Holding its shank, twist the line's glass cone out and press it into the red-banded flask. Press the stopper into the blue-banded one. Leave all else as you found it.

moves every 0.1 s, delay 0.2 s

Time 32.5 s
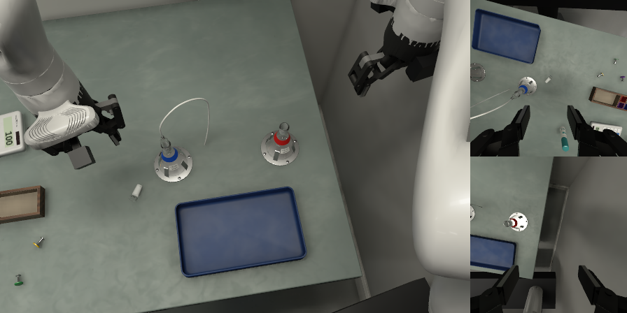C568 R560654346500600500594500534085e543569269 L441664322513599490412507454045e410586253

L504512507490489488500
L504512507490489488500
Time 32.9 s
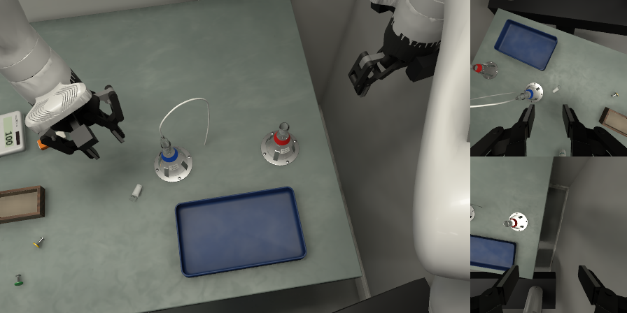C568 R560654346500600500594500534085e543569269 L443668325531593481421513440043e404597263

L504512508491489487500
L504512508490489488500
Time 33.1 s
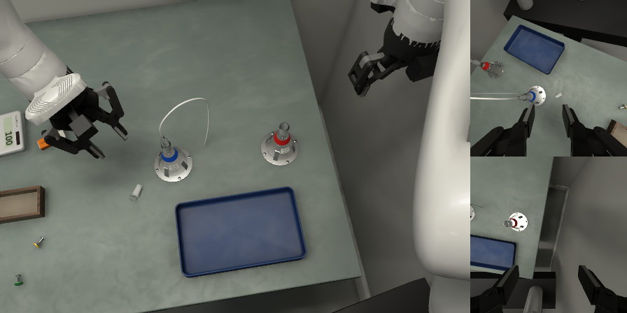C568 R560654346500600500594500534085e543569269 L444671327541588477428516433043e401603268

L504511508490489488500
L505512508490489488500
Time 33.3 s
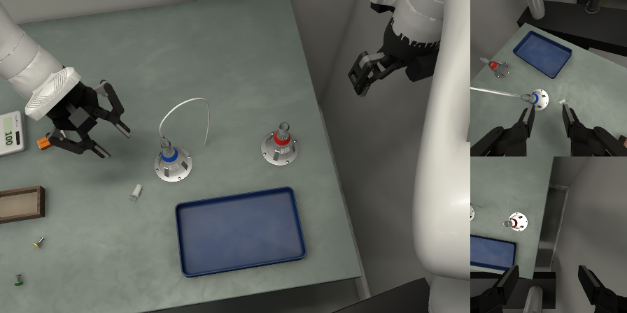C568 R560654346500600500594500534085e543569269 L445673328551582474435516425043e397609271

L504511507491489488500
L505511508491489488500
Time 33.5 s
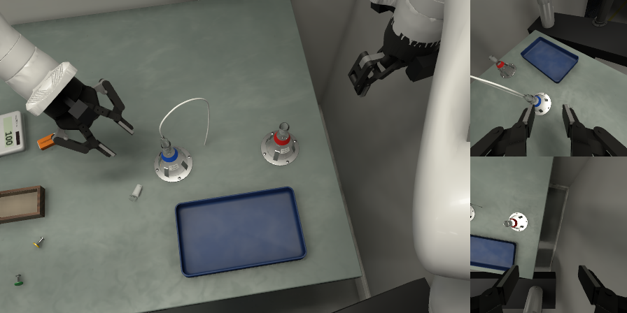C568 R560654346500600500594500534085e543569269 L446676331562573473446516418043e394615273

L503512508490489487500
L504511508490489487500
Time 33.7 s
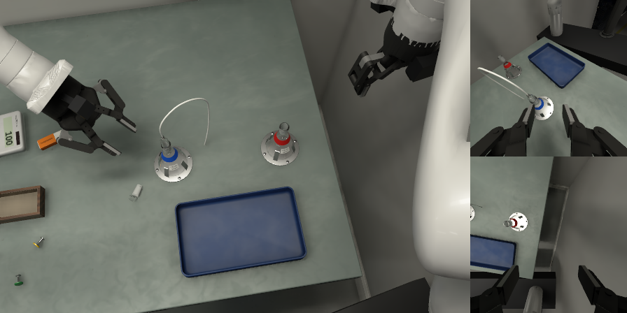C568 R560654346500600500594500534085e543569269 L447678332569568473452514413043e390620275

L503511508491489488500
L504511509491489488500
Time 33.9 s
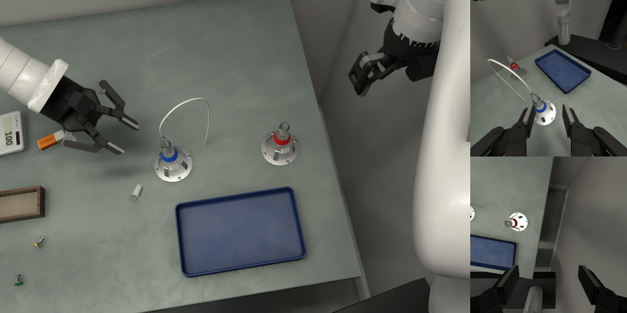C568 R560654346500600500594500534085e543569269 L448681334577558474461511409043e386626276

L504512508490489488486
L506511507491490489500
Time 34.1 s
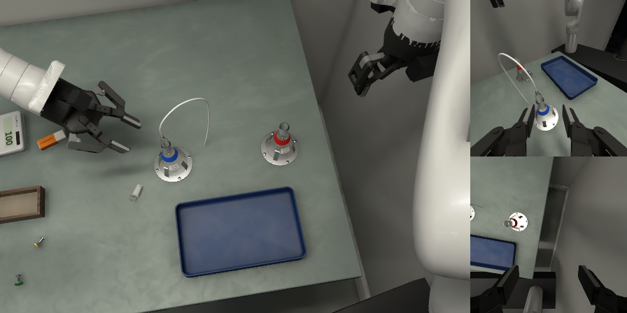C568 R560654346500600500594500534085e543569269 L449683336584550477469508405043e382631276

L509510505494492491500
L514510502496494494500
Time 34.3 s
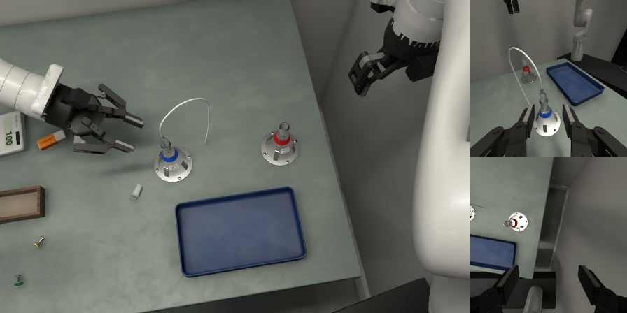C568 R560654346500600500594500534085e543569269 L450685337589541480477503403043e378635276

L518510499497496497500
L521508498
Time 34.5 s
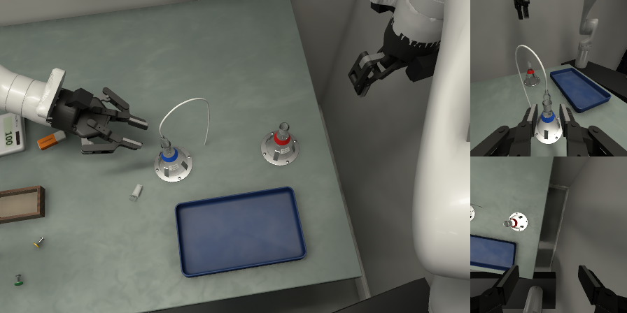C568 R560654346500600500594500534085e543569269 L453688338592535483482501402029e376637276

L520507497
L516505497
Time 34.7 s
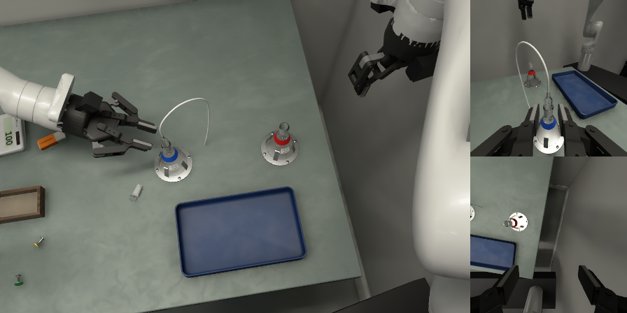C568 R560654346500600500594500534085e543569269 L457690337593534484483500401029e377637276

L510504498
L505502499
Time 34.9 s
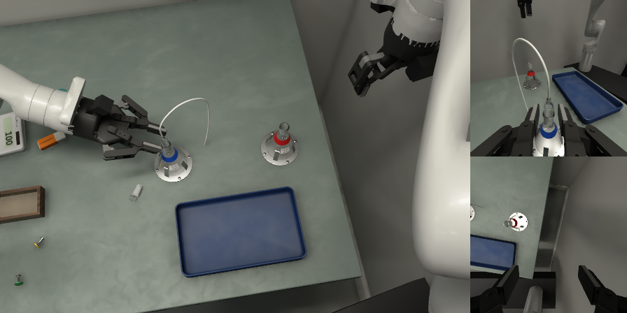C568 R560654346500600500594500534085e543569269 L461691337593534484483500401029e378636276

hold
hold
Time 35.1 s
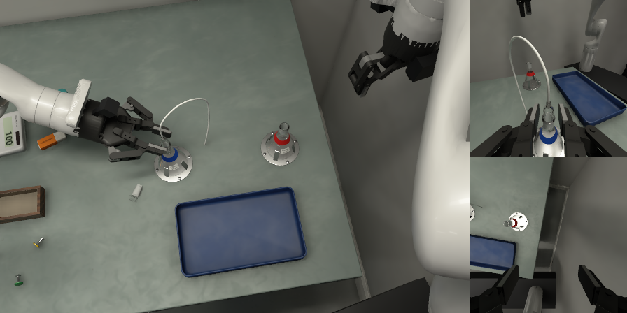C568 R560654346500600500594500534085e543569269 L462692336593534484483500401029e378636276

hold
hold
L500498500
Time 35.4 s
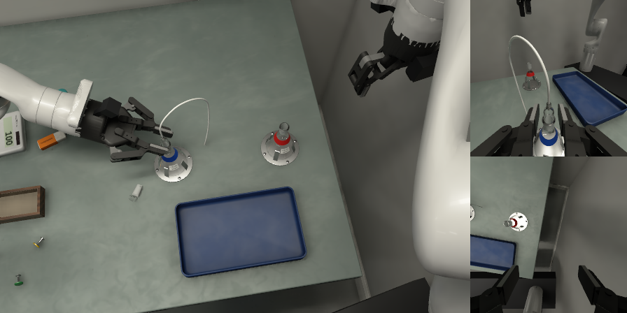C568 R560654346500600500594500534085e543569269 L462692336592535484483500401029e378636276

L500496500500500500485
hold
hold
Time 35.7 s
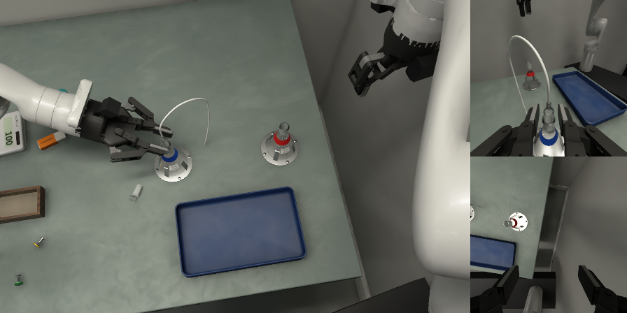C568 R560654346500600500594500534085e543569269 L462691336592535484483500401029e378635276

hold
hold
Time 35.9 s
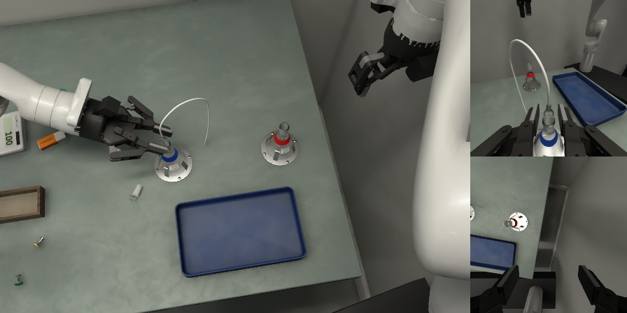C568 R560654346500600500594500534085e543569269 L462690336592535484483500401029e378635276

hold
hold
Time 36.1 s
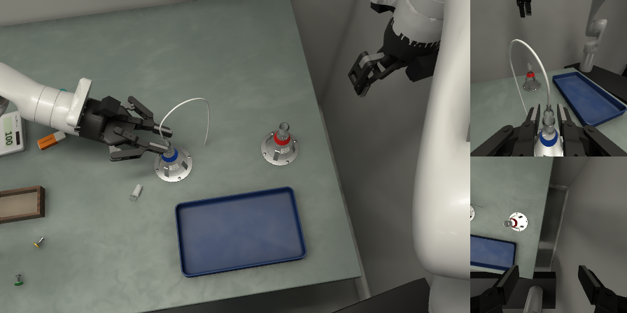C568 R560654346500600500594500534085e543569269 L462690336592535484483500401015e378635276

hold
L500500500500498500493
L500500500500497500493
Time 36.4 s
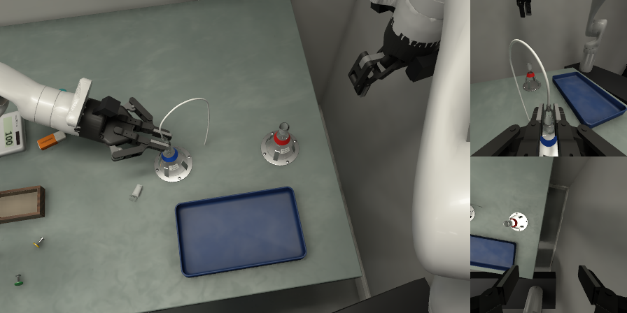C568 R560654346500600500594500534085e543569269 L462690336592535484483500401015e378635276

L500500500500494500493
L500499500500491499500
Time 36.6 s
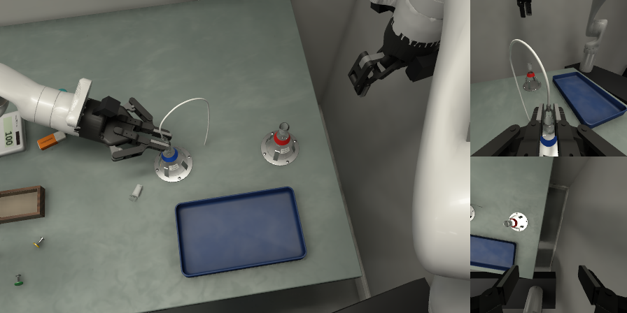C568 R560654346500600500594500534085e543569269 L462691336593535486485500401014e377634275

L500499500500489499500
L500499500500488500500
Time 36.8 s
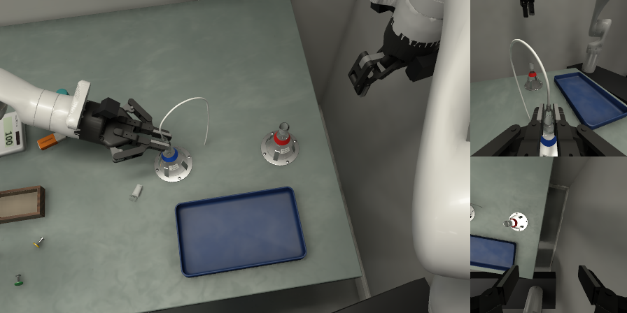C568 R560654346500600500594500534085e543569269 L462691336593534491490500400013e373630272

L500499500500487501500
L500499500500487501500
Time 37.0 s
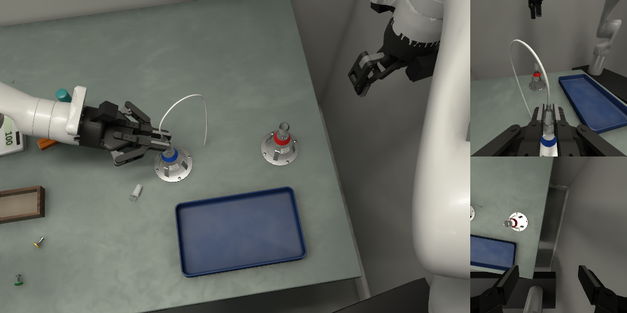C568 R560654346500600500594500534085e543569269 L462690336594534502502500400013e369626268

L500499500500487500500
L500499500500487500500
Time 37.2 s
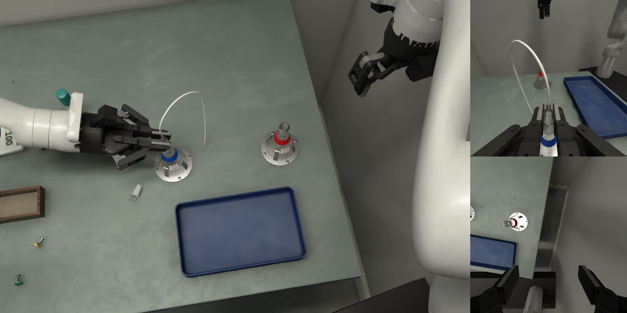C568 R560654346500600500594500534085e543569269 L462690336594534509510500400013e366622264

L500499500500487500500
L500499500500488500500
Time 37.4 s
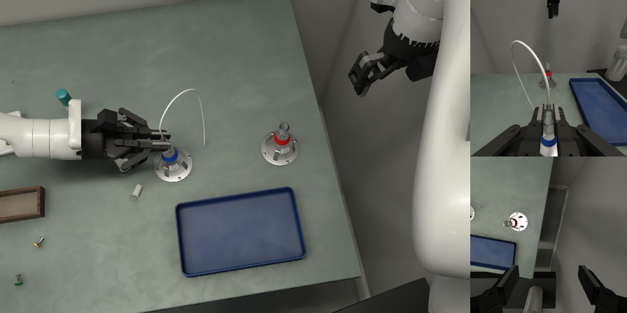C568 R560654346500600500594500534085e543569269 L462690336592534521522500403013e363619260

L500496500500490500500
L500493500500492500500
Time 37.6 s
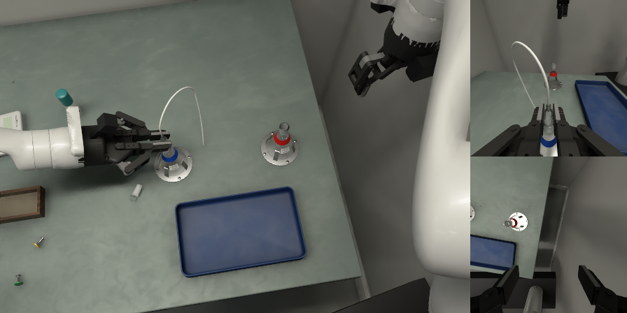C568 R560654346500600500594500534085e543569269 L462690336589534530532500405013e360618256

L500490500500495500500
L500489499500496500500
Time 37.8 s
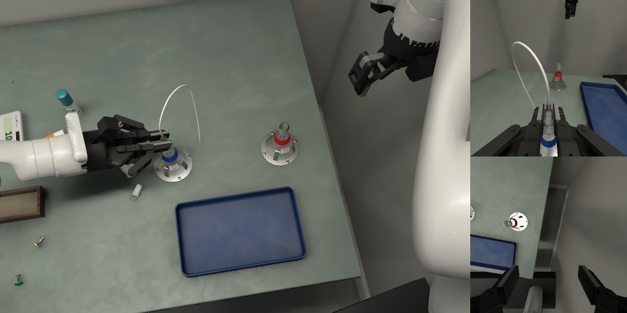C568 R560654346500600500594500534085e543569269 L462689336588534534536500407013e358616254

L499488499500497500500e502487492
L500486500500498500500e504486493
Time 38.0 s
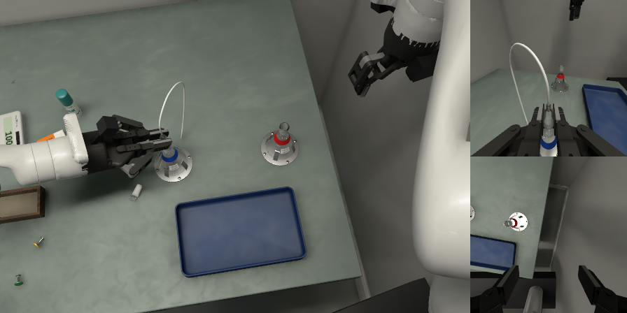C568 R560654346500600500594500534085e543569269 L463687336586534537540500408013e357614252

L502485501500499500500
L504486501500499500500
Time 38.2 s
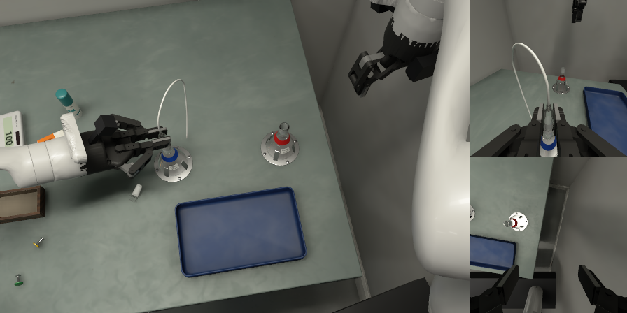C568 R560654346500600500594500534085e543569269 L462684336585534539542500409013e358611250

L506487501
L508490501
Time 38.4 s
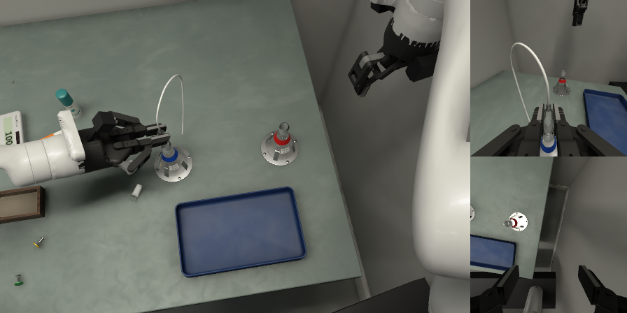C568 R560654346500600500594500534085e543569269 L463681336585534540542500409013e360609249

L507493501
L504496501
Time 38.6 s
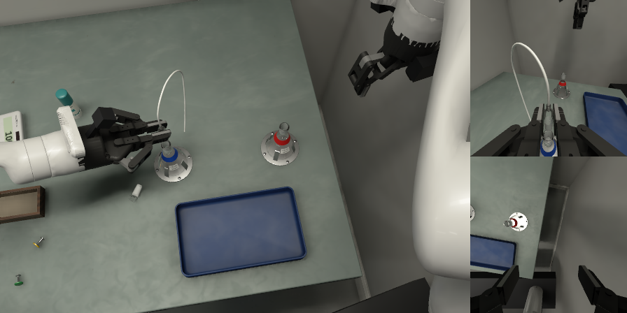C568 R560654346500600500594500534085e543569269 L464678336585534540543500410013e361607249

hold
hold
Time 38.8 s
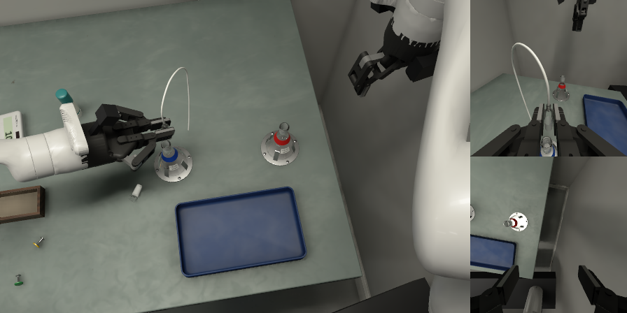C568 R560654346500600500594500534085e543569269 L466677337585534540543500410013e362606249

hold
hold
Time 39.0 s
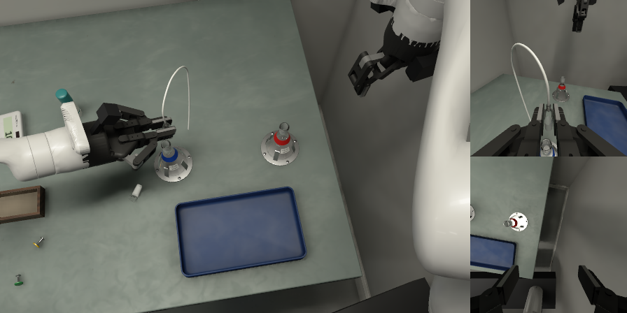C568 R560654346500600500594500534085e543569269 L466676337585534540543500410013e362606249

L506501501
L514500502
L526500503
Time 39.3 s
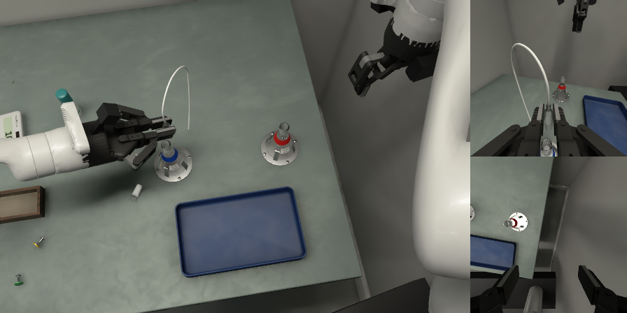C568 R560654346500600500594500534085e543569269 L467677337585534540543500410013e362607250

L534500505
L543500507
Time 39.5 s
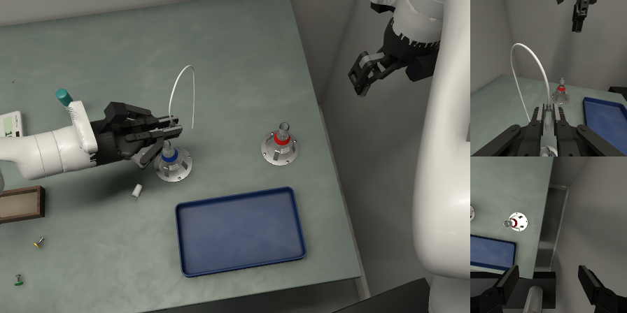C568 R560654346500600500594500534085e543569269 L472676338585534540542500409013e364608252

L547499508
L550500508501499499500
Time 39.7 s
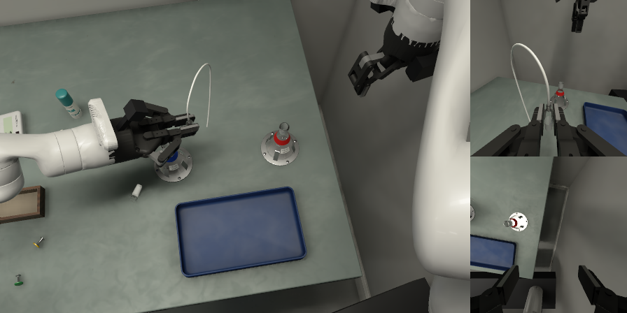C568 R560654346500600500594500534085e543569269 L481677339585534540542500409013e368609257

L550500509e523516525
L548500509e527513523
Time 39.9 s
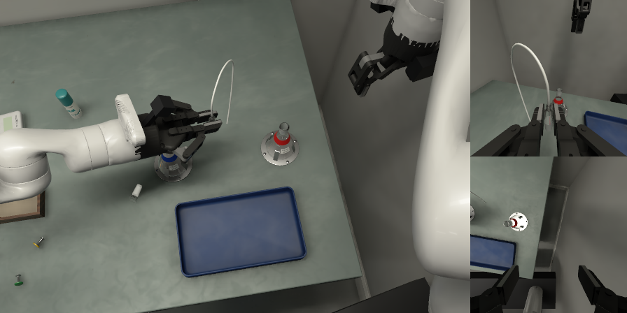C568 R560654346500600500594500534085e543569269 L493677341585534540542500409013e373613262

L548500508
L542504507
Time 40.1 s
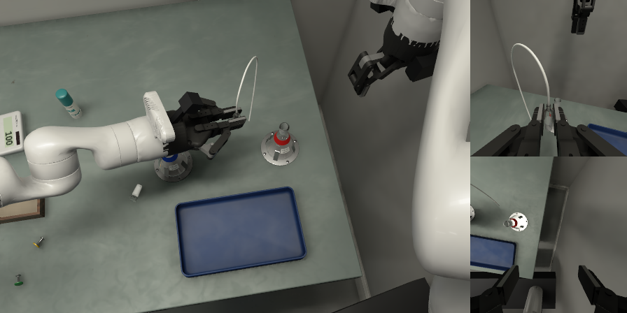C568 R560654346500600500594500534085e543569269 L503677343585533540543500409013e379615268

L535506506
L524508505
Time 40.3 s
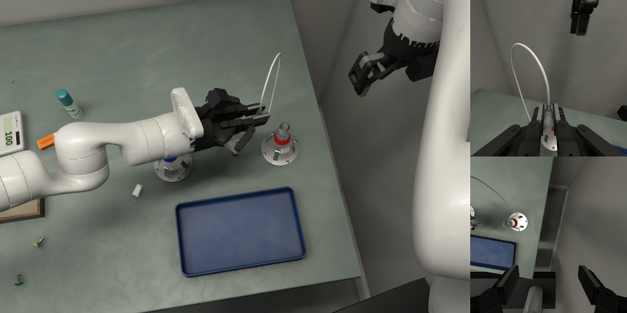C568 R560654346500600500594500534085e543569269 L513677344585533540543500409013e386618272

L515510503500500499500
L507509502
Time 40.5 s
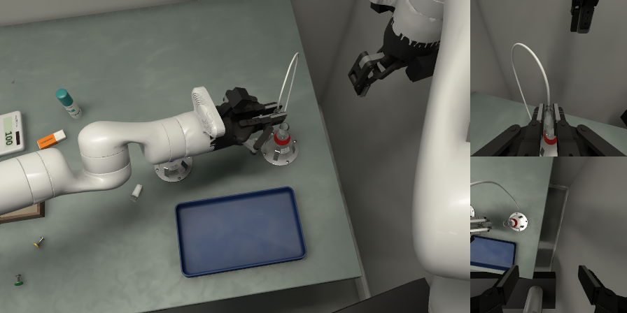C568 R560654346500600500594500534085e543569269 L519679345585533540543500410013e389622275

L504505502
L502501500
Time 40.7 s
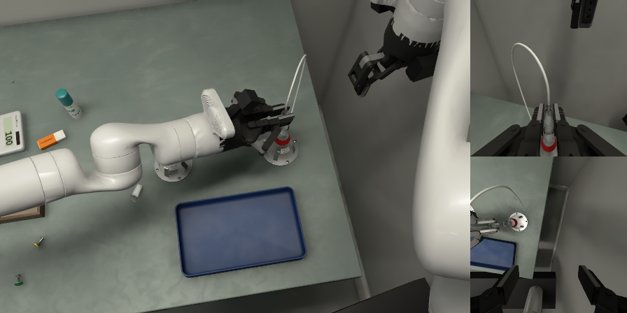C568 R560654346500600500594500534085e543569269 L521682346585533540543500410013e389626277

hold
hold
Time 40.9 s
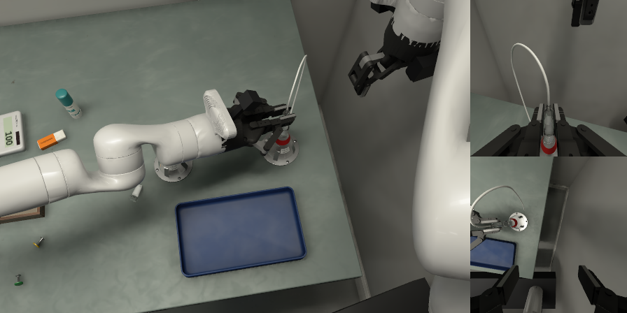C568 R560654346500600500594500534085e543569269 L522682346585533541543500410013e389627278

L500501500
hold
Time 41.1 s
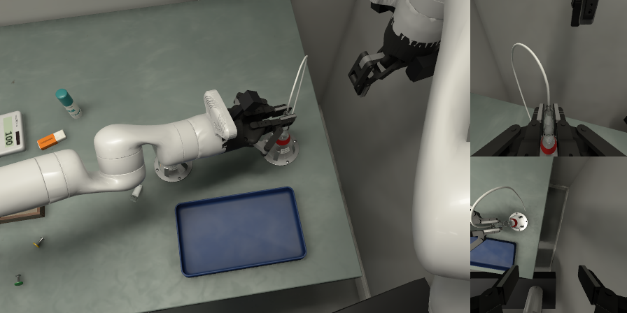C568 R560654346500600500594500534085e543569269 L522682346585532540543500410013e389628278

hold
hold
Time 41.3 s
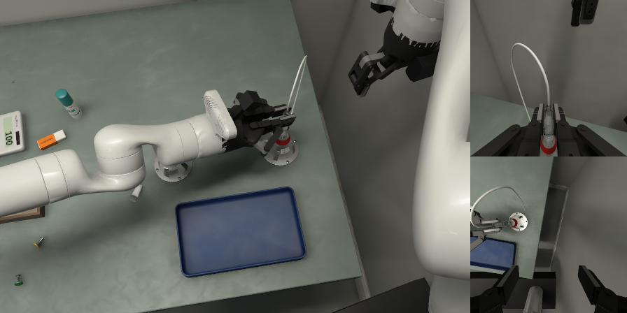C568 R560654346500600500594500534085e543569269 L522682346585532540543500410013e389628278

hold
L500501500
L500503500
L500505500
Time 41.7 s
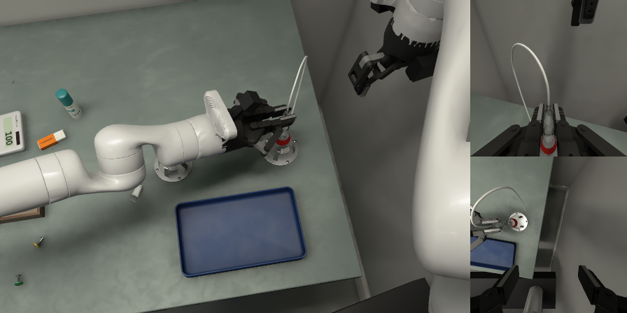C568 R560654346500600500594500534085e543569269 L522682346585533540543500410013e389628278

L499505500
L499505500
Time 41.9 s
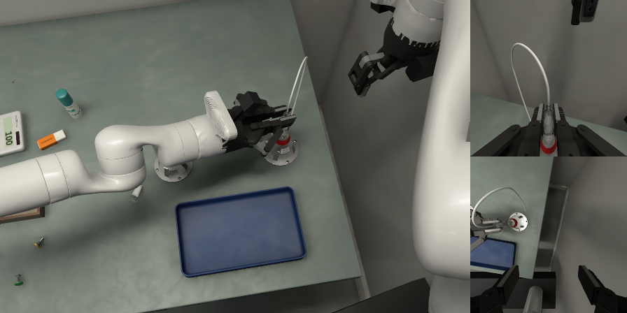C568 R560654346500600500594500534085e543569269 L522683346586532540543500410013e389629278

L499505500
L500505500
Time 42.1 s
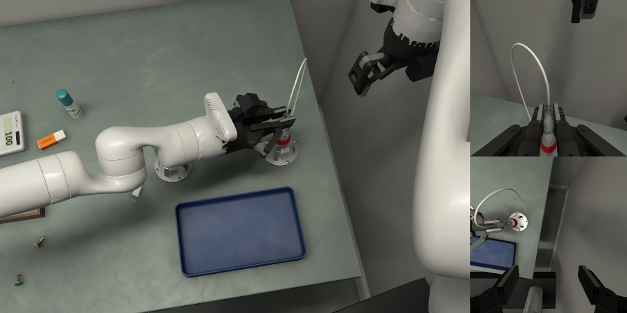C568 R560654346500600500594500534085e543569269 L521684346585533541543500410013e388631279

L500505501
L500505501
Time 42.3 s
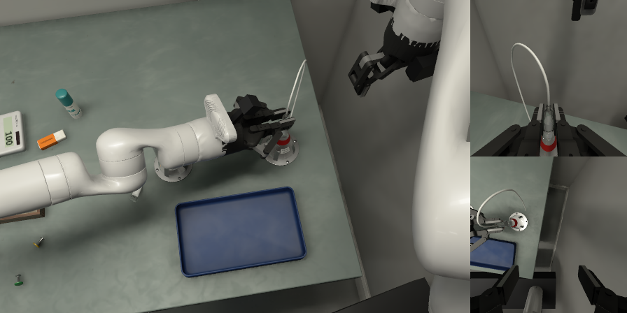C568 R560654346500600500594500534085e543569269 L521686346585533540543500410013e387632279

L500505500
L500505500
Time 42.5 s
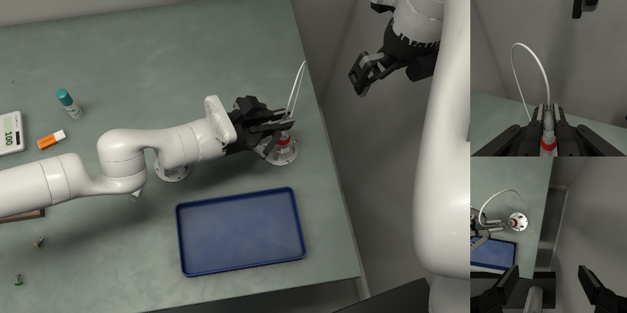C568 R560654346500600500594500534085e543569269 L521687346586532540543500410013e387634280

L500505500
L500505500
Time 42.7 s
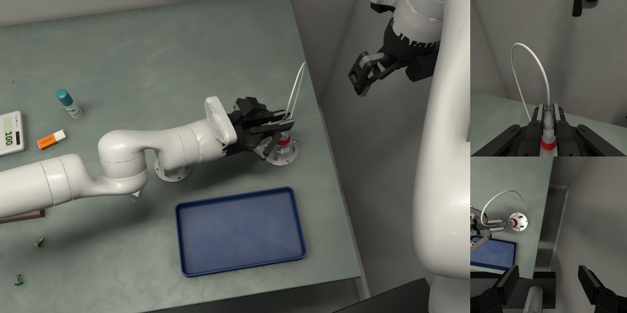C568 R560654346500600500594500534085e543569269 L522688346586532540543500410013e387636280

L500505500
L500505500
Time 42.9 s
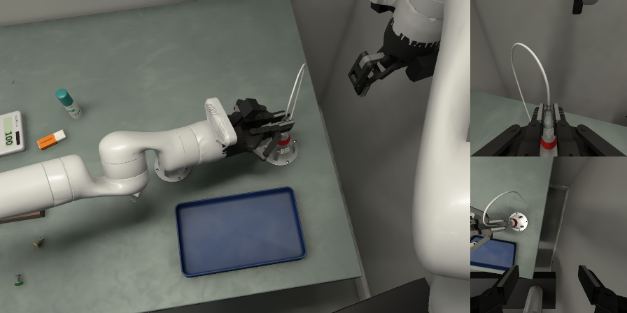C568 R560654346500600500594500534085e543569269 L522689346585533541543500410013e387637280

L500504500
hold
